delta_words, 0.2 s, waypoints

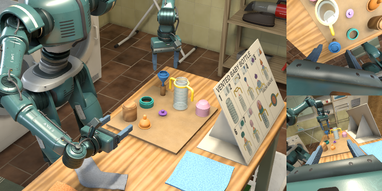R -82 899 1191, 57 7 82, 82 0 -57, 80. L 86 917 1598, -1 100 -1, -97 -1 -23, 74. Base. Camera 1951, 0 55 83, 100 0 0

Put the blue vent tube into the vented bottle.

R down 1 L left 4 down 12 away 6 cw 3 B500500500
